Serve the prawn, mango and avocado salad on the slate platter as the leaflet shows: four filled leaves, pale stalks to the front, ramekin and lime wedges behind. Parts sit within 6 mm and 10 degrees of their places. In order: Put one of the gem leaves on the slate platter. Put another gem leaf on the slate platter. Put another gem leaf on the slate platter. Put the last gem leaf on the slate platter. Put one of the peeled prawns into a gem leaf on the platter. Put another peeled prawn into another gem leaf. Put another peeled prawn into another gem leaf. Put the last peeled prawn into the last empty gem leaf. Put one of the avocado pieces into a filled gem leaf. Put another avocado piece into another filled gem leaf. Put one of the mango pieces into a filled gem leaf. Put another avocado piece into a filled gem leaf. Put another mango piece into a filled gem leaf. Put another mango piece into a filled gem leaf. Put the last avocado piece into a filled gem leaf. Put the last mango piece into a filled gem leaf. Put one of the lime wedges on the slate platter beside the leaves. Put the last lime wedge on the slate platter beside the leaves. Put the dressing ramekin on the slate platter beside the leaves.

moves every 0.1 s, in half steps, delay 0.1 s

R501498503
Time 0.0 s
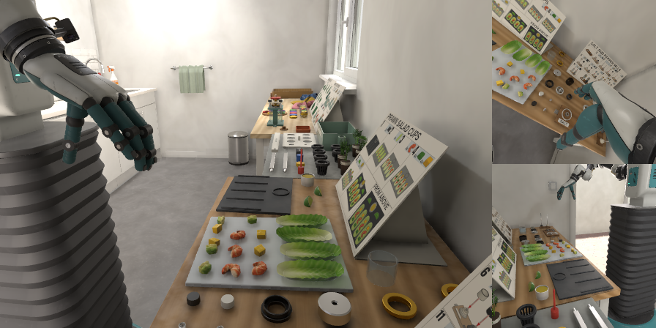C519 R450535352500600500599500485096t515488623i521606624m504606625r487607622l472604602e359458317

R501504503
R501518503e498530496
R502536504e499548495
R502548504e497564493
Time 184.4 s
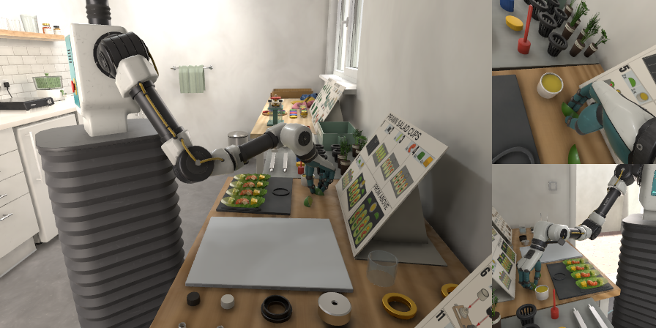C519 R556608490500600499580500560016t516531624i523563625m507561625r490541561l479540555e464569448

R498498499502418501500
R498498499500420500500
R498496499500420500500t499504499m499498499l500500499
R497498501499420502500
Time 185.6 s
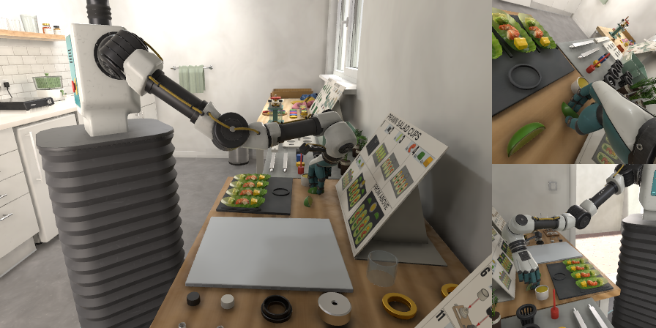C519 R556608490500600500481500598016t515531624i523563625m506561625r490541560l478540555e486551460

Rt501500500i499500500m500499500
Rt500498500i500502500m500502500
Rt500496500i500505500m500505500
Rt500494500i501506500m500508500r500500501l500500501
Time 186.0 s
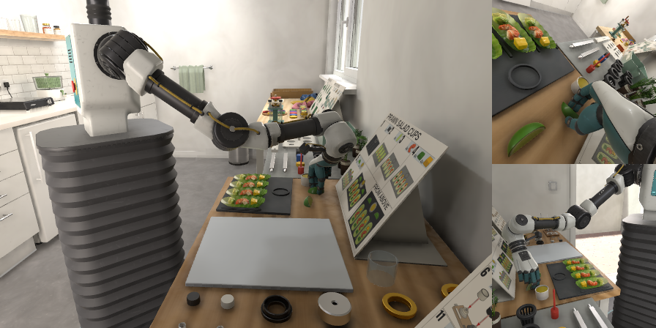C519 R556608490500600500481500598020t515530624i523565625m506563625r490541560l478540555e486551460

Rt500494500m500506500r500500502l500499502
Rt500494500i500501500r500500503l500499504
Rr500500503l501499503
Ri500499500
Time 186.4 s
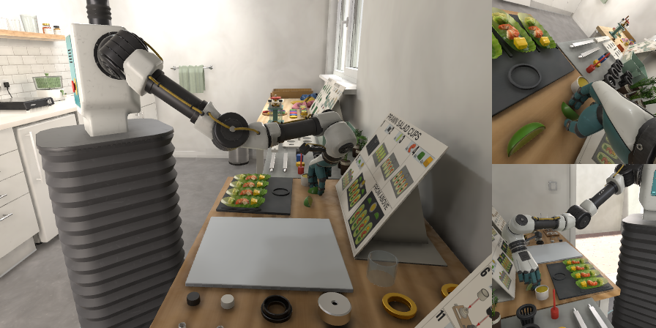C519 R556608490500600500481500598031t515523624i523569625m506569625r490541564l479539558e486551460

Rm501500500r500500502l501500501
R497494501l500500501
Rt500501500
Rr500499501
Rt500502500
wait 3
R497488501t500499500i500502500m500502500
R496480500
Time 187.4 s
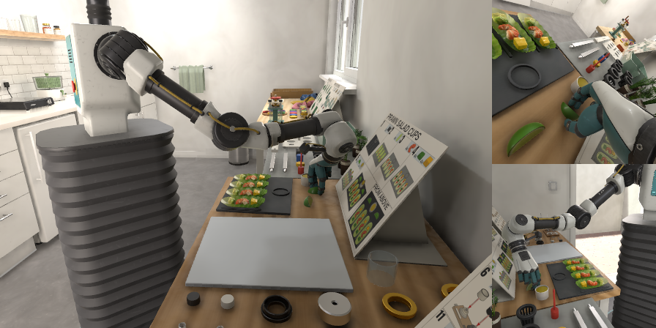C519 R556608490500600500481500598029t515525624i523568625m507569625r490540566l479539559e486551460

R496472500
R496464500500502500500
R497442501500512500500
R497426501500526500500
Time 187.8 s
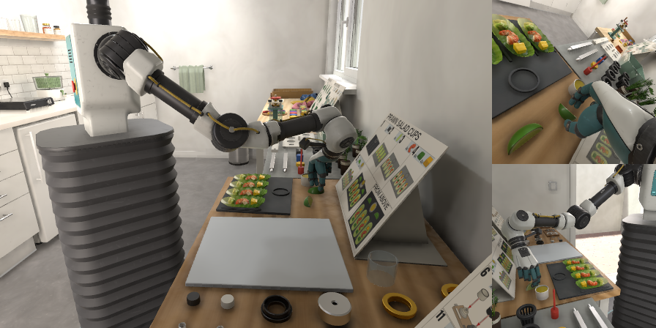C519 R556604490500600500481500598032t515524624i523570625m507571625r490540566l479539559e485551458

R497440501500548500500
R495470501500566500500
R495490501499576502500
R497494501500576500500
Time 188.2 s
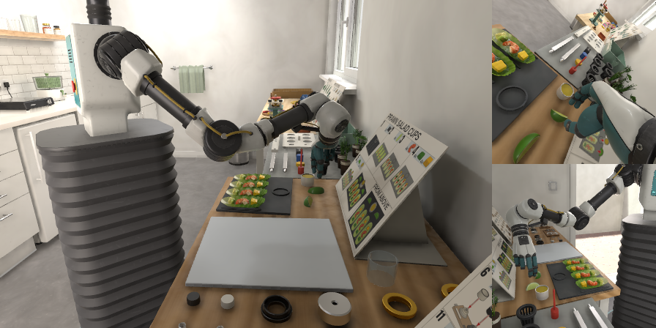C519 R556593490500600499518501598032t515524624i523570625m507571625r490540566l479539559e477557446

R499496502500578500500
R496498502500578500500
R496498502500578500500
R497498501500578500500
